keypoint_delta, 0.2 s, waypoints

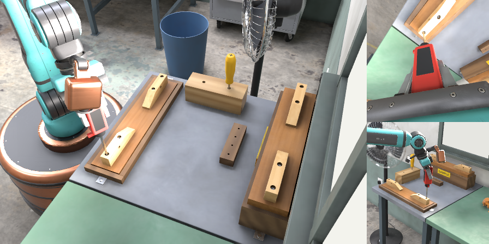R -230 585 569, 21 93 -30, 82 0 57, 42. Camera 800, -3 73 68, 100 3 0

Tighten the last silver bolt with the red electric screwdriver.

R500506498508502509491502497
